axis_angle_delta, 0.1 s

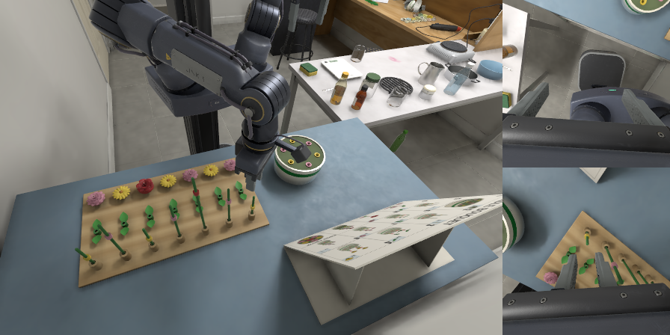R 605 -228 178, -1 0 -100, 47 -88 0, 26. L 301 183 350, 0 0 -100, 0 -100 0, 110. Camera 863 -456 632, -49 41 -76, 59 81 6

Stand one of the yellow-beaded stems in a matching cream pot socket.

right position: 0.6 -0.1 -2.4; rotation: 0.17 -0.26 0.95 2.1
left position: -0.3 0.8 0.0; rotation: 0.96 0.27 0.05 0.2
